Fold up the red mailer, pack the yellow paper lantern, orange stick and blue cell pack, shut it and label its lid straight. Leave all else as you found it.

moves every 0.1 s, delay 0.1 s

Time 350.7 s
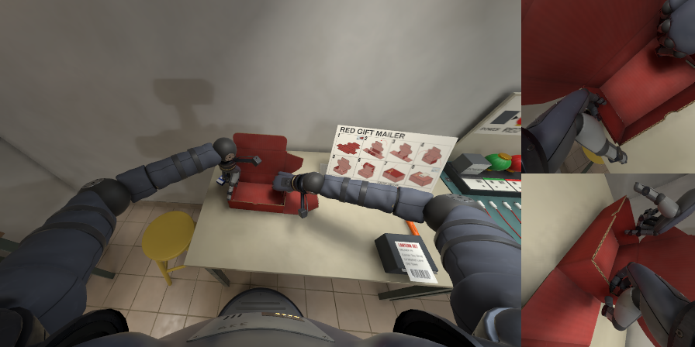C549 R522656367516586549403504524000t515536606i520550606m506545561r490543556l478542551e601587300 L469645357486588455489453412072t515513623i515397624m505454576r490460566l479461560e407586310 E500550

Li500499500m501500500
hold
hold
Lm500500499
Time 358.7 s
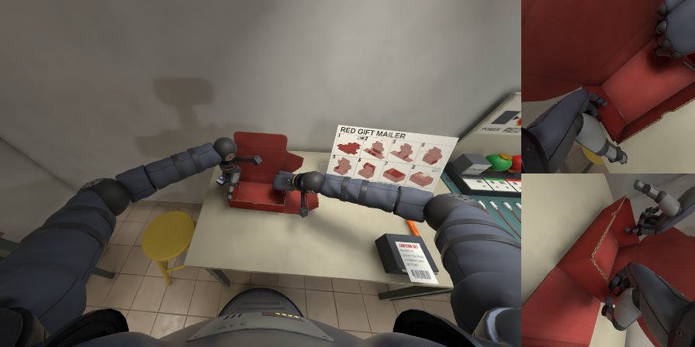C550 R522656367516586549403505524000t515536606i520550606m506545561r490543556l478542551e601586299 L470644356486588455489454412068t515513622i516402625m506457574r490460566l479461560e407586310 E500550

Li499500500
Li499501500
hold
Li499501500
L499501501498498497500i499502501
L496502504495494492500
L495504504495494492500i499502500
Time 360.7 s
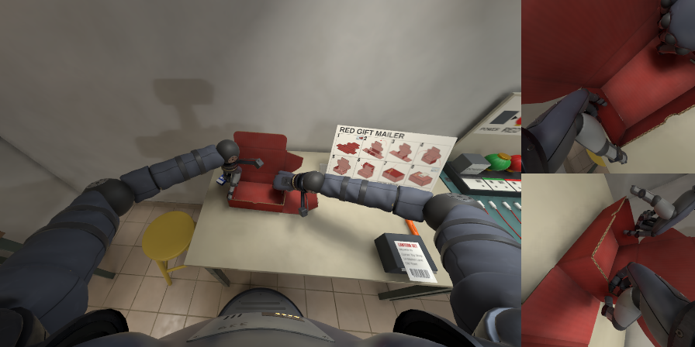C549 R522656368516586549403504524000t516536606i520550606m507545562r490543556l478542551e601587301 L469647359482589459490456411067t515513622i515402625m507459571r490460566l479461560e409587311 E500550

L494524492m498494507
L493526492i500496499m498494507
L493527492i501493499
Li500492498
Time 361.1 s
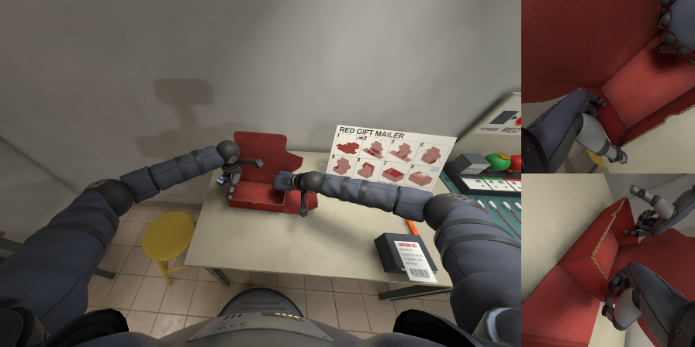C549 R522656368516586549403504524000t515536607i519550606m507545562r490543556l478542551e601587301 L469647359482590459490457410068t515513623i515402625m507459572r490460566l479461560e408587312 E500550

Li500494498
Li500498499m498493507
hold
Lm498492508
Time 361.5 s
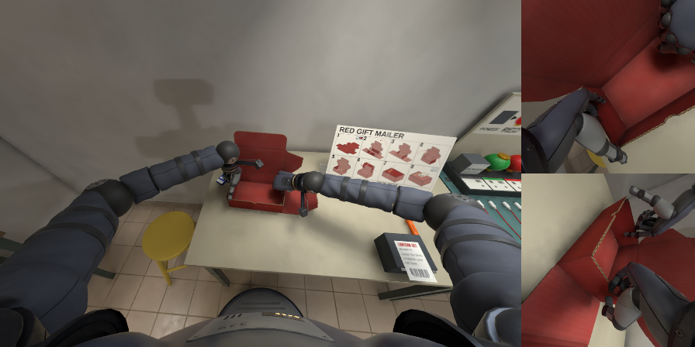C549 R522656368516586549403504524000t515536606i520550606m507545562r490543556l478542551e601587301 L469647359482590460490458410071t515513623i515394623m507459572r490460566l479461560e408587312 E500550

hold
Li499500500
Lm499491508
Li499501500
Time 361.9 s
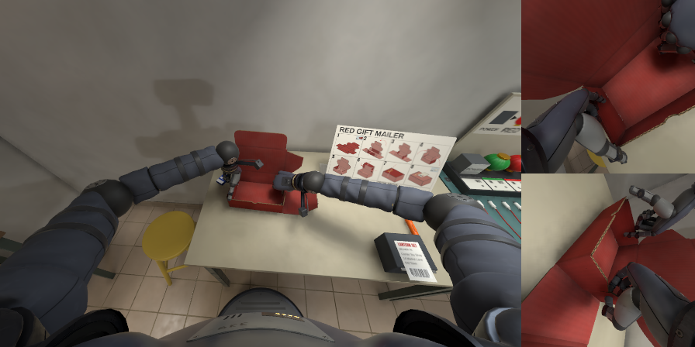C549 R522656368516586549403504524000t515536606i520550606m507545562r490543556l478542551e601587301 L469647359482590460490458410072t515512623i516394623m506458573r490460566l479461560e408587312 E500550

Lm499491509
Li499502500m498491509
Li499503501m498491509
Li499504501
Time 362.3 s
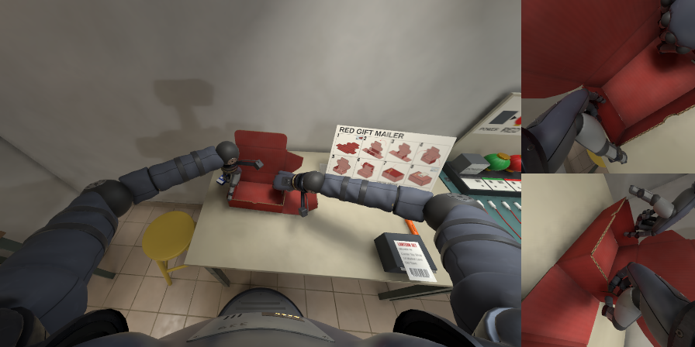C549 R522656368516586549403504524000t515536606i520550606m507545562r490543556l478542551e601587301 L469647359482590461490459410072t515512623i516394623m506457574r490460566l479461560e408587312 E500550

Lm500492507
Li500499500m500495504r499499501
L496511499494499500500
Li500498500m501497503
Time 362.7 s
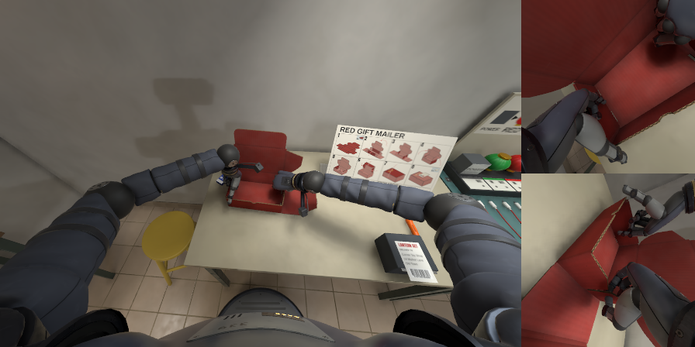C549 R522655368516586549403504524000t515536606i520550606m507545561r490543556l478542551e601586300 L469650356482588456490454412075t515513623i516395623m504450579r491461565l479461560e409588310 E500550

Lm501499502r499499502
Lm501500502
hold
Lm501501501r498498502
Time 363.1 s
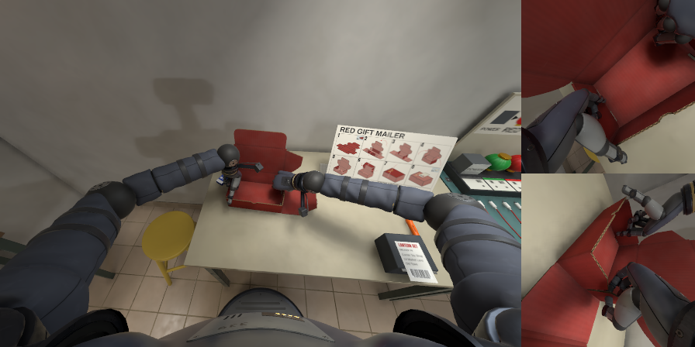C549 R522655367516586549403504524000t515536606i520550606m507545561r490543556l478542551e601586300 L469651356482587454490452413076t515513623i516393623m505450579r491460565l479461560e409588310 E500550

Lm501501501
Lm501502500
Lm502503500
hold
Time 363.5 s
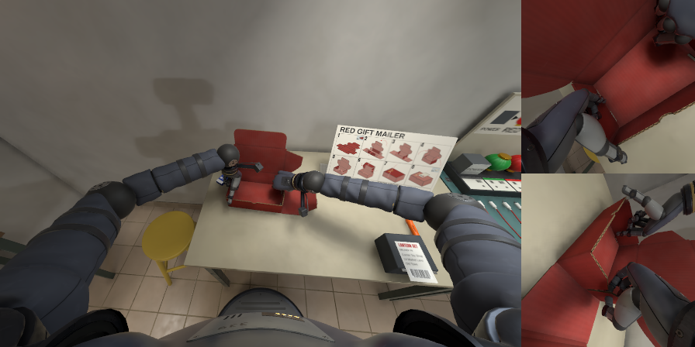C549 R522655367516586549403504524000t515536606i520550606m507545561r490543556l478542551e601586300 L469651356482587454490452413075t515513623i516393623m505451579r490460565l479461560e409588310 E500550

Lm502504499r499498503
Lm502504498
Lm503504497
Lm503504497
Lm503505496r498498504
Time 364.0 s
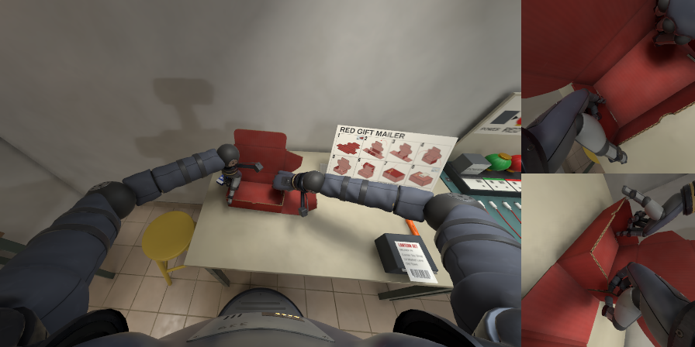C549 R522655367516586549403504524000t515536606i520550606m507545561r490543556l478542551e601586300 L469651356482587455489452413074t515513623i515394624m505452579r491460565l479461560e409588310 E500550

hold
Lm504506495
Lm504506494
hold
Lm505506493
Lm505506493r497497505
Lm505506492
Lm506506492
Rt505520487i504484488 Lm506507491r497496505
hold
Lm507507491
Lm507507490
Lm507507489r498495506
